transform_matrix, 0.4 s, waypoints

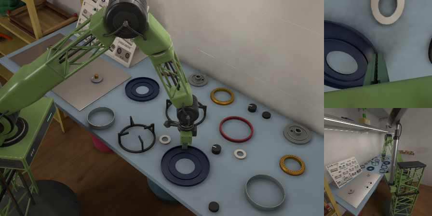R 797 91 865, 0 0 -100, -8 100 0, 3. Base. Camera 810 -912 2077, -8 71 -70, 99 12 0
matrix: -0.997 -0.080 0.003 0.797 -0.080 0.997 0.001 0.091 -0.003 0.000 -1.000 0.865; gripper: 0.003
base: 0.000 0.000 0.000

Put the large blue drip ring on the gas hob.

matrix: -0.997 -0.080 -0.003 0.798 -0.080 0.997 0.000 0.091 0.003 0.000 -1.000 0.871; gripper: 0.000
